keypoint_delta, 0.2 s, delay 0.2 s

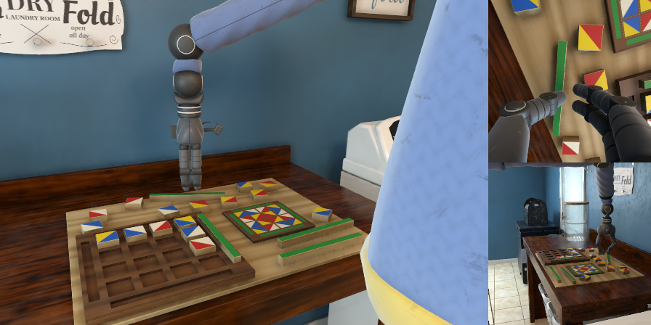R -140 338 928, 0 100 -1, 11 -1 -99, 9, tips 0 -17 176, 15 14 178, -15 15 178. Base. Camera 1310, 0 29 96, 100 -1 0

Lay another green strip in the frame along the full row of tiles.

R504503517500500495497500510t500505499i500496499m500495498 B500500500
